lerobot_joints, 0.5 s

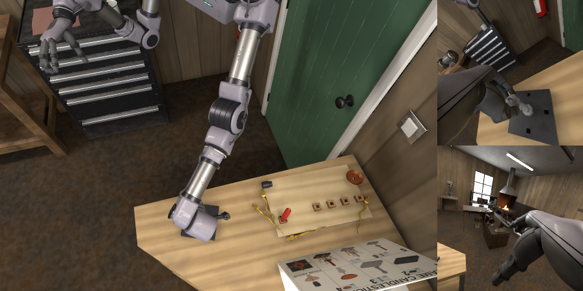R joints 16 5 135 38 -89 11, 503 -147 487, 22 52 -83, 88 26 40, 96, tips 15 -12 123, 26 105 124, 5 106 125, -16 106 122, -40 102 103. L joints 41 20 31 44 -99 -130, 475 393 125, 0 0 -100, 35 94 0, 23, tips 15 -27 124, 22 -65 126, 5 -65 125, -12 -43 56, -28 -40 51. Torso joints 710. Base. Camera 633 677 1100, -35 -38 -85, -72 70 -1
{"right_j1.pos": 16.2, "right_j2.pos": 4.7, "right_j3.pos": 134.7, "right_j4.pos": 38.0, "right_j5.pos": -89.3, "right_j6.pos": 11.1, "right_grip.pos": 100, "right_thumb_x.pos": 15.0, "right_thumb_y.pos": -12.1, "right_thumb_z.pos": 123.1, "right_index_x.pos": 25.9, "right_index_y.pos": 105.4, "right_index_z.pos": 124.4, "right_middle_x.pos": 5.0, "right_middle_y.pos": 106.3, "right_middle_z.pos": 125.3, "right_ring_x.pos": -16.1, "right_ring_y.pos": 106.2, "right_ring_z.pos": 121.7, "right_little_x.pos": -39.7, "right_little_y.pos": 102.0, "right_little_z.pos": 103.2, "left_j1.pos": 41.4, "left_j2.pos": 19.8, "left_j3.pos": 30.8, "left_j4.pos": 43.8, "left_j5.pos": -98.5, "left_j6.pos": -130.1, "left_grip.pos": 24, "left_thumb_x.pos": 15.0, "left_thumb_y.pos": -27.0, "left_thumb_z.pos": 124.1, "left_index_x.pos": 22.1, "left_index_y.pos": -65.2, "left_index_z.pos": 125.7, "left_middle_x.pos": 5.0, "left_middle_y.pos": -64.6, "left_middle_z.pos": 124.9, "left_ring_x.pos": -11.8, "left_ring_y.pos": -42.9, "left_ring_z.pos": 55.6, "left_little_x.pos": -27.8, "left_little_y.pos": -40.2, "left_little_z.pos": 51.1, "t1.pos": 709.5, "forward.pos": 0.0, "left.pos": 0.0, "turn_left.pos": 0.0}

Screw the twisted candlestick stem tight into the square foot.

{"right_j1.pos": 16.1, "right_j2.pos": 4.6, "right_j3.pos": 134.8, "right_j4.pos": 37.9, "right_j5.pos": -89.3, "right_j6.pos": 11.1, "right_grip.pos": 100, "right_thumb_x.pos": 15.0, "right_thumb_y.pos": -12.0, "right_thumb_z.pos": 123.1, "right_index_x.pos": 25.9, "right_index_y.pos": 105.4, "right_index_z.pos": 124.4, "right_middle_x.pos": 5.0, "right_middle_y.pos": 106.3, "right_middle_z.pos": 125.3, "right_ring_x.pos": -16.1, "right_ring_y.pos": 106.2, "right_ring_z.pos": 121.8, "right_little_x.pos": -39.7, "right_little_y.pos": 102.0, "right_little_z.pos": 103.2, "left_j1.pos": 34.5, "left_j2.pos": 22.1, "left_j3.pos": 42.7, "left_j4.pos": 51.2, "left_j5.pos": -97.2, "left_j6.pos": -117.4, "left_grip.pos": 29, "left_thumb_x.pos": 15.1, "left_thumb_y.pos": -24.0, "left_thumb_z.pos": 124.1, "left_index_x.pos": 22.3, "left_index_y.pos": -68.3, "left_index_z.pos": 125.7, "left_middle_x.pos": 5.0, "left_middle_y.pos": -67.6, "left_middle_z.pos": 125.1, "left_ring_x.pos": -11.6, "left_ring_y.pos": -42.4, "left_ring_z.pos": 55.9, "left_little_x.pos": -27.4, "left_little_y.pos": -39.8, "left_little_z.pos": 51.3, "t1.pos": 709.5, "forward.pos": -0.1, "left.pos": -0.1, "turn_left.pos": 0.0}
